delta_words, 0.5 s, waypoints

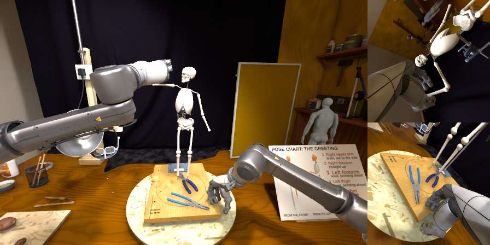R 138 457 469, 4 100 -8, -51 9 85, 44, tips 14 22 134, 26 83 135, 7 81 135, -11 79 131. L -105 -42 579, -21 -25 95, -98 10 -19, 25, tips 16 -33 133, 25 -73 136, 6 -74 135, -11 -75 131. Base. Head 0 15. Camera 543, 0 26 97, 100 0 0

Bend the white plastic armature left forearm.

R left 5 up 2 away 2 tipnear 3 tipright 2 close 22t501510500i499487500m499488500r500490500 L down 33 near 61 tipnear 3 ccw 2 tipright 2 open 4t499504500i500500499r500500500 B500500500
